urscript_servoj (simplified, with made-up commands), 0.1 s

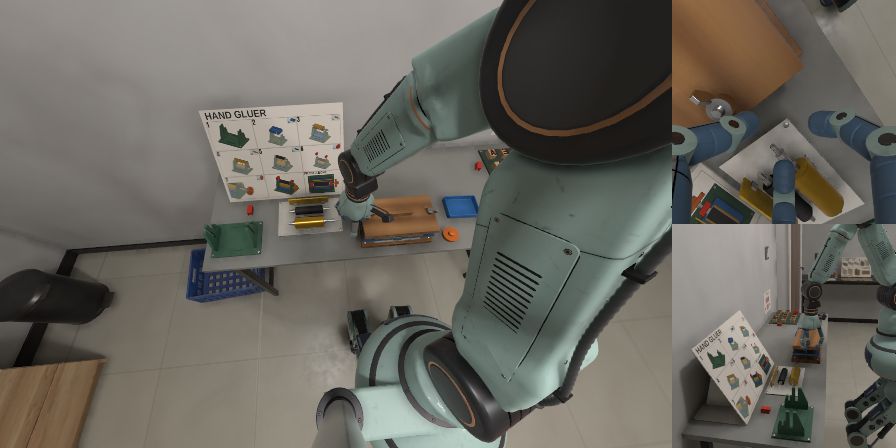R joints -20 16 128 -7 28 -85, 329 125 109, 0 -1 -100, -36 93 0, 41, tips 0 -29 147, 25 15 147, -25 14 146. Torso joints 256. Base. Camera 35 204 704, 44 -4 -90, -9 -100 0
servoj([-0.3478, 0.2719, 2.2360, -0.1193, 0.4954, -1.4858])
rq_move(181)
set_thumb([0.000, -0.029, 0.147])
set_index([0.025, 0.015, 0.147])
set_middle([-0.025, 0.014, 0.146])
set_torso([0.256])
set_base([0.000, 0.000, 0.0000])

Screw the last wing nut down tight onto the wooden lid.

servoj([-0.3469, 0.2651, 2.2359, -0.1154, 0.5011, -1.4916])
rq_move(198)
set_thumb([0.000, -0.023, 0.147])
set_index([0.020, 0.012, 0.147])
set_middle([-0.021, 0.012, 0.146])
set_base([0.000, 0.000, -0.0001])
